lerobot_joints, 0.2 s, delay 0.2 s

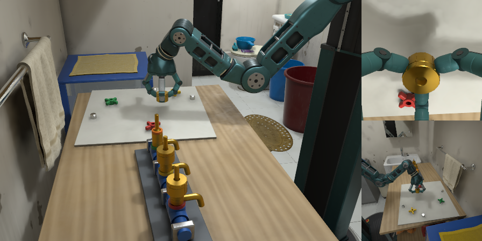R joints 32 31 97 -18 -91 -158, 484 -293 60, 0 -1 -100, -49 87 -1, 33, tips 0 -25 135, 21 12 135, -22 12 135. Torso joints 634. Base. Camera 968 602 504, -47 -75 -46, -85 53 0
{"j1.pos": 31.9, "j2.pos": 31.2, "j3.pos": 97.2, "j4.pos": -18.2, "j5.pos": -91.3, "j6.pos": -158.1, "grip.pos": 22, "thumb_x.pos": 0.0, "thumb_y.pos": -25.4, "thumb_z.pos": 135.3, "index_x.pos": 21.2, "index_y.pos": 12.2, "index_z.pos": 135.4, "middle_x.pos": -21.6, "middle_y.pos": 12.5, "middle_z.pos": 135.4, "t1.pos": 633.9, "forward.pos": 0.0, "left.pos": 0.0, "turn_left.pos": 0.0}

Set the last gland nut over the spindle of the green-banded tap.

{"j1.pos": 23.1, "j2.pos": 37.5, "j3.pos": 100.5, "j4.pos": -20.7, "j5.pos": -101.7, "j6.pos": -159.0, "grip.pos": 12, "thumb_x.pos": 0.0, "thumb_y.pos": -11.7, "thumb_z.pos": 127.2, "index_x.pos": 2.1, "index_y.pos": 0.8, "index_z.pos": 121.3, "middle_x.pos": -2.5, "middle_y.pos": 1.0, "middle_z.pos": 121.3, "t1.pos": 633.9, "forward.pos": -0.1, "left.pos": 0.0, "turn_left.pos": 0.0}
